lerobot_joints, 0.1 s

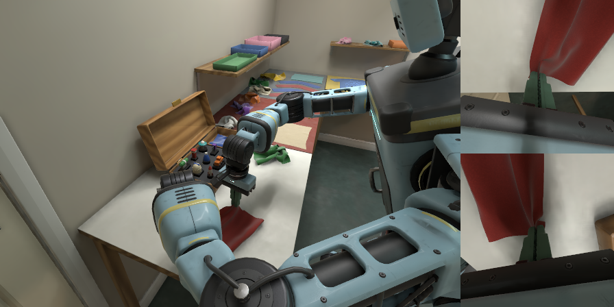R joints 100 2 -93 79 77 -84 0, 472 60 827, 0 0 -100, 98 -20 0, 2. L joints 99 44 -88 90 79 -81 -57, 536 264 826, 0 0 -100, -97 23 0, 2. Torso joints 424. Base. Camera 295 573 1374, 31 -78 -55, -92 -38 3
{"right_j1.pos": 100.4, "right_j2.pos": 1.9, "right_j3.pos": -92.7, "right_j4.pos": 78.9, "right_j5.pos": 76.6, "right_j6.pos": -84.0, "right_j7.pos": -0.3, "right_grip.pos": 2, "left_j1.pos": 99.3, "left_j2.pos": 44.5, "left_j3.pos": -88.3, "left_j4.pos": 90.3, "left_j5.pos": 79.0, "left_j6.pos": -81.0, "left_j7.pos": -56.9, "left_grip.pos": 2, "t1.pos": 423.8, "forward.pos": 0.0, "left.pos": 0.0, "turn_left.pos": 0.0}

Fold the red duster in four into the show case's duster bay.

{"right_j1.pos": 101.2, "right_j2.pos": 2.5, "right_j3.pos": -91.1, "right_j4.pos": 84.2, "right_j5.pos": 77.3, "right_j6.pos": -86.5, "right_j7.pos": 8.3, "right_grip.pos": 4, "left_j1.pos": 100.7, "left_j2.pos": 47.4, "left_j3.pos": -87.5, "left_j4.pos": 95.0, "left_j5.pos": 80.0, "left_j6.pos": -83.1, "left_j7.pos": -58.9, "left_grip.pos": 4, "t1.pos": 423.8, "forward.pos": -0.1, "left.pos": -0.1, "turn_left.pos": 0.0}
